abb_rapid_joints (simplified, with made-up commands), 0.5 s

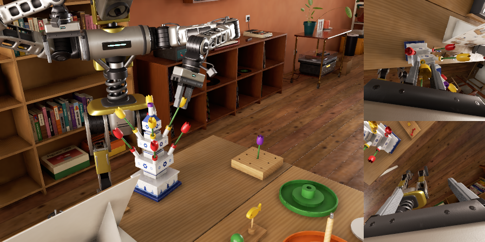R joints 129 59 -81 131 -45 106 -99, 240 -200 1237, 0 0 -100, 0 -100 0, 110. L joints 104 49 -101 102 105 -64 72, 485 141 1087, 17 -38 -91, 33 -85 41, 25. Torso joints 486. Base. Camera 1525 -210 1505, -87 29 -40, 33 94 -3
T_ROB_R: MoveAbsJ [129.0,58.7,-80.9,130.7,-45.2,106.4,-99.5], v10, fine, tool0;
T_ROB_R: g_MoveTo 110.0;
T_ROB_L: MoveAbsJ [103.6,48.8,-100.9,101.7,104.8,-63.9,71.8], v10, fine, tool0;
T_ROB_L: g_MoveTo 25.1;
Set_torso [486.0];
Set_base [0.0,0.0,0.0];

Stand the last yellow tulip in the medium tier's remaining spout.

T_ROB_L: MoveAbsJ [101.4,47.4,-101.8,102.5,102.1,-61.3,74.0], v50, fine, tool0;
T_ROB_L: g_MoveTo 44.1;
